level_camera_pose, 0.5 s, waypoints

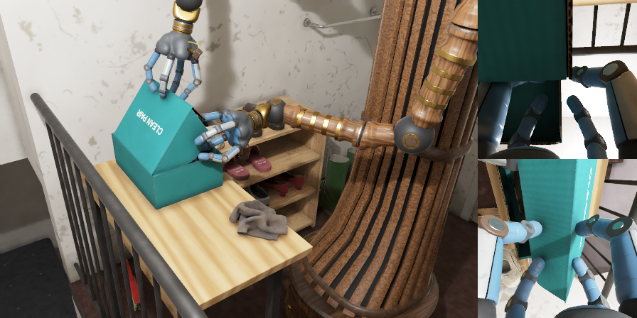R -209 501 1252, -25 95 -17, -96 -22 19, 72, tips 0 -45 179, 46 2 179, 1 46 179, -45 0 178. L -113 612 1113, -83 15 -53, 48 67 -57, 49, tips 0 35 179, 33 -1 178, 2 -34 178, -35 0 178. Base. Camera 777, 1 51 86, 100 -1 0
R448625563475595483404478519072t500500500i500500500m500500500r500500500 L472653528417515447548567443049t500500500i500500500m500500500r500500500 B500500500

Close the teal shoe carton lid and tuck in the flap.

R447626563475595483404479519068i496495499m498496499r500504501 L476653532417514446548567443055i509504502m496495501
